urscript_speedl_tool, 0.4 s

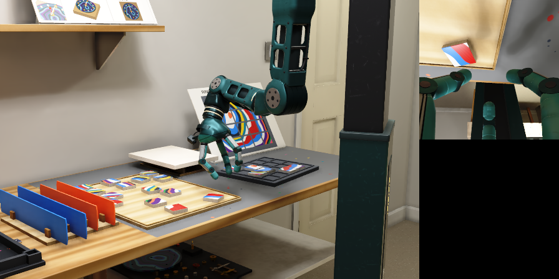R 48 393 1537, 31 92 -23, 90 -21 39, 57, tips 0 -37 153, 31 18 152, -32 19 152. Base. Camera 479, 0 19 98, 100 0 0

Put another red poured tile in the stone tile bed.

speedl(in_tool([-0.040, -0.090, 0.052, -0.09, 0.18, -0.45]), a=5)
rq_move(156)
set_thumb([0.000, 0.000, 0.000])
set_index([0.000, 0.000, 0.000])
set_middle([0.000, 0.000, 0.000])
set_base([0.000, 0.000, 0.000])
